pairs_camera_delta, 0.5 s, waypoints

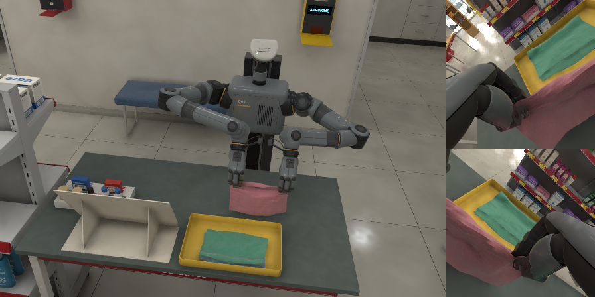R 64 143 1671, -5 83 55, -12 54 -83, 0, tips 14 39 122, 24 50 125, 6 59 122, -13 48 121. L 244 164 1657, -5 83 56, 11 -55 83, 0, tips 18 -42 121, 24 -57 124, 6 -53 123, -13 -50 121. Base. Camera 1200, 4 -83 -55

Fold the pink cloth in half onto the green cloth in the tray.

R: position x=-8 y=+0 z=+0 rotation rx=-0.3 ry=+0.1 rz=+0.0 thumb thumb_x=+6 thumb_y=+26 thumb_z=-12 index index_x=-1 index_y=-20 index_z=-10 middle middle_x=+0 middle_y=-1 middle_z=+0 ring ring_x=+0 ring_y=+0 ring_z=+0 | L: position x=-8 y=+0 z=+0 rotation rx=-0.1 ry=-0.1 rz=+0.0 thumb thumb_x=+3 thumb_y=-24 thumb_z=-12 index index_x=-1 index_y=+18 index_z=-8 middle middle_x=+0 middle_y=+7 middle_z=-3 ring ring_x=+0 ring_y=-1 ring_z=+0 | base forward=+0 left=+0 turn_left=+0.0
